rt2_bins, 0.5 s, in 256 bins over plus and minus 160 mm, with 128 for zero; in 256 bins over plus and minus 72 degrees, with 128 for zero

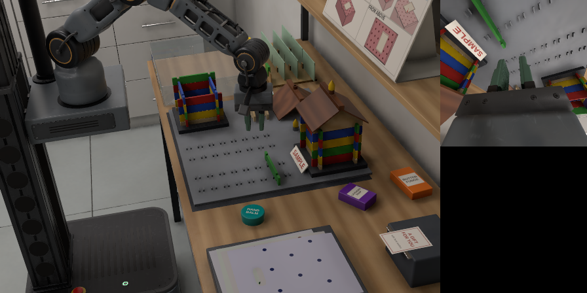R 501 -326 120, 0 0 -100, -96 26 0, 22. Base. Camera 224 -1614 890, 12 84 -53, 98 -18 -7

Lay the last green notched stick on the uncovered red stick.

0 144 81 92 128 129 153 194 128 128 128
